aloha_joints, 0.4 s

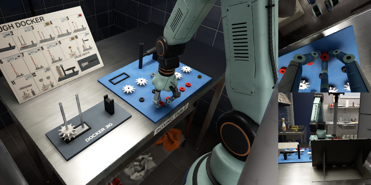R joints 22 12 135 6 26 -58, 297 -126 26, 1 -1 -100, 85 52 0, 23, tips 0 -19 148, 16 9 147, -18 10 148. Torso joints 283. Base. Camera -13 423 598, 47 -60 -65, -76 -64 4
[0.381, 0.211, 2.357, 0.098, 0.448, -1.015, 0.16, 0.000, -0.019, 0.148, 0.016, 0.009, 0.147, -0.018, 0.010, 0.148, 0.283, 0.000, 0.000, 0.000]

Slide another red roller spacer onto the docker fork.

[0.380, 0.218, 2.359, 0.101, 0.444, -1.018, 0.04, 0.000, -0.013, 0.145, 0.009, 0.005, 0.144, -0.008, 0.005, 0.144, 0.283, 0.000, 0.000, 0.000]
